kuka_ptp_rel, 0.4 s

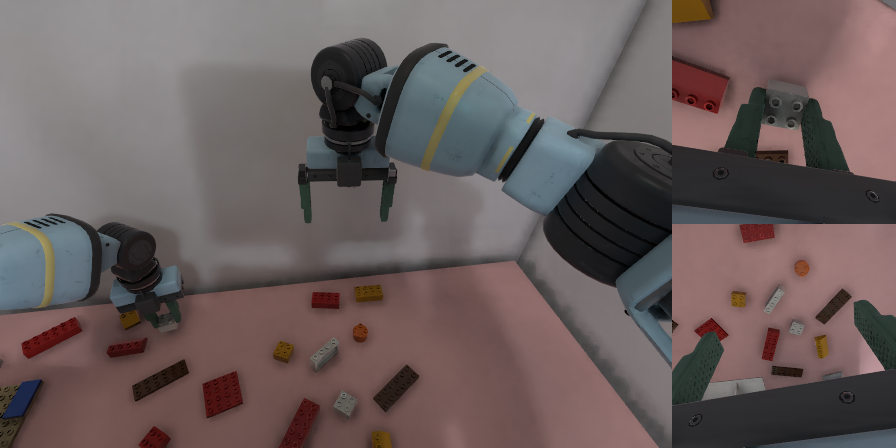R joints 114 5 -79 58 -94 101 -128, 591 -34 314, 0 0 -100, 0 -100 0, 110. L joints 106 35 -119 63 102 -59 43, 592 335 47, 2 0 -100, 30 -95 1, 31. Torso joints 449. Base. Camera 174 -3 634, 77 -3 -63, -3 -100 0

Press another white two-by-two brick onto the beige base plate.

R: PTP_REL {A1 -0.04, A2 0.04, A3 0.00, A4 -0.04, A5 0.00, A6 -0.03, A7 -0.08}
L: PTP_REL {A1 2.29, A2 13.95, A3 -0.23, A4 8.70, A5 -2.83, A6 -0.45, A7 -8.61}
L: GRIP(0.5)
